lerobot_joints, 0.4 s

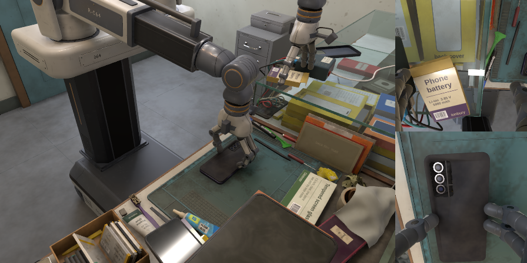R joints -9 81 158 0 -81 8, 613 -82 25, 0 -1 -100, 100 2 0, 57, tips 0 -37 139, 12 37 140, -12 37 140. L joints 2 96 152 0 -96 88, 620 187 178, 0 0 -100, 0 -100 0, 126, tips 0 75 145, 12 -74 147, -12 -74 147. Torso joints 596. Camera 952 -579 572, -54 58 -62, 73 69 1
{"right_j1.pos": -9.0, "right_j2.pos": 80.5, "right_j3.pos": 158.0, "right_j4.pos": -0.5, "right_j5.pos": -80.7, "right_j6.pos": 8.1, "right_grip.pos": 45, "right_thumb_x.pos": 0.0, "right_thumb_y.pos": -37.4, "right_thumb_z.pos": 139.2, "right_index_x.pos": 11.5, "right_index_y.pos": 36.7, "right_index_z.pos": 140.3, "right_middle_x.pos": -11.5, "right_middle_y.pos": 36.6, "right_middle_z.pos": 140.5, "left_j1.pos": 1.7, "left_j2.pos": 95.8, "left_j3.pos": 152.4, "left_j4.pos": 0.0, "left_j5.pos": -95.9, "left_j6.pos": 88.3, "left_grip.pos": 100, "left_thumb_x.pos": 0.0, "left_thumb_y.pos": 75.2, "left_thumb_z.pos": 145.4, "left_index_x.pos": 11.5, "left_index_y.pos": -74.1, "left_index_z.pos": 146.5, "left_middle_x.pos": -11.5, "left_middle_y.pos": -74.1, "left_middle_z.pos": 146.5, "t1.pos": 595.9}

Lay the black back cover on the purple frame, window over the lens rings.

{"right_j1.pos": -9.0, "right_j2.pos": 80.3, "right_j3.pos": 158.8, "right_j4.pos": -0.5, "right_j5.pos": -80.5, "right_j6.pos": 8.1, "right_grip.pos": 48, "right_thumb_x.pos": 0.0, "right_thumb_y.pos": -39.5, "right_thumb_z.pos": 142.1, "right_index_x.pos": 11.5, "right_index_y.pos": 38.8, "right_index_z.pos": 143.3, "right_middle_x.pos": -11.5, "right_middle_y.pos": 38.7, "right_middle_z.pos": 143.4, "left_j1.pos": 1.7, "left_j2.pos": 95.8, "left_j3.pos": 152.5, "left_j4.pos": 0.0, "left_j5.pos": -95.9, "left_j6.pos": 88.3, "left_grip.pos": 100, "left_thumb_x.pos": 0.0, "left_thumb_y.pos": 75.2, "left_thumb_z.pos": 145.4, "left_index_x.pos": 11.5, "left_index_y.pos": -74.1, "left_index_z.pos": 146.5, "left_middle_x.pos": -11.5, "left_middle_y.pos": -74.1, "left_middle_z.pos": 146.5, "t1.pos": 595.8}
